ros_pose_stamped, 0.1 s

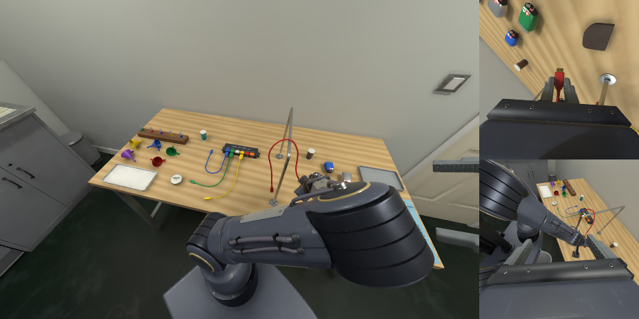R 329 -46 522, -18 79 -59, 94 32 14, 110. L 485 176 135, 49 35 -80, -87 10 -49, 19. Camera 24 58 740, 43 50 -75, 76 -65 0
right_pose: {position: {x: 0.3293, y: -0.0463, z: 0.5222}, orientation: {x: -0.492, y: -0.743, z: -0.311, w: 0.330}}
right_gripper: {position: 0.1100}
left_pose: {position: {x: 0.4854, y: 0.1763, z: 0.1354}, orientation: {x: -0.668, y: 0.675, z: -0.052, w: 0.311}}
left_gripper: {position: 0.0188}

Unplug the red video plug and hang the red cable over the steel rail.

right_pose: {position: {x: 0.3292, y: -0.0461, z: 0.5222}, orientation: {x: -0.492, y: -0.743, z: -0.311, w: 0.330}}
left_pose: {position: {x: 0.4814, y: 0.1760, z: 0.1138}, orientation: {x: -0.663, y: 0.679, z: -0.045, w: 0.313}}
left_gripper: {position: 0.0001}
